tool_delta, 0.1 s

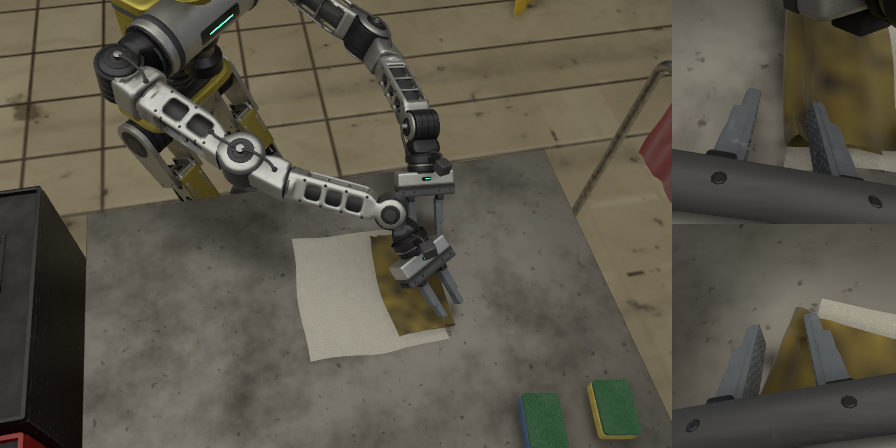R 231 1079 518, 54 57 -62, -75 0 -66, 33. L 202 1079 680, 8 67 -74, -99 0 -10, 38. Camera 1986, 2 84 54, 100 -2 0

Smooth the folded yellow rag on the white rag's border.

R519500475500500500512 L513503480500500500503
